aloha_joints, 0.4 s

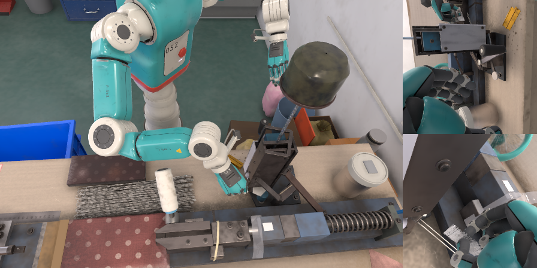R joints 46 43 -35 102 38 -74 53, 431 -166 96, 6 24 -97, 97 -22 0, 0, tips 11 24 71, 12 35 73, 4 29 43, -6 28 38, -14 27 35. L joints 100 69 -90 133 69 -51 -8, 346 121 183, 47 16 -87, -33 94 0, 41, tips 10 -5 82, 14 -56 82, 3 -56 83, -8 -56 80, -18 -57 72. Torso joints 304. Camera 496 -428 668, -32 46 -83, 77 64 6
[1.743, 1.203, -1.567, 2.321, 1.201, -0.897, -0.147, 0.64, 0.010, -0.005, 0.082, 0.014, -0.056, 0.082, 0.003, -0.056, 0.083, -0.008, -0.056, 0.080, -0.018, -0.057, 0.072, 0.794, 0.747, -0.610, 1.774, 0.658, -1.295, 0.920, 0.00, 0.011, 0.024, 0.071, 0.012, 0.035, 0.073, 0.004, 0.029, 0.043, -0.006, 0.028, 0.038, -0.014, 0.027, 0.035, 0.304]

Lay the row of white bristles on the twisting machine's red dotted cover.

[1.743, 1.202, -1.567, 2.320, 1.201, -0.896, -0.148, 0.64, 0.010, -0.006, 0.082, 0.014, -0.056, 0.082, 0.003, -0.056, 0.083, -0.008, -0.056, 0.080, -0.019, -0.057, 0.072, 0.801, 0.754, -0.604, 1.780, 0.670, -1.306, 0.916, 0.00, 0.011, 0.029, 0.070, 0.013, 0.030, 0.070, 0.004, 0.029, 0.043, -0.006, 0.028, 0.037, -0.014, 0.027, 0.035, 0.304]
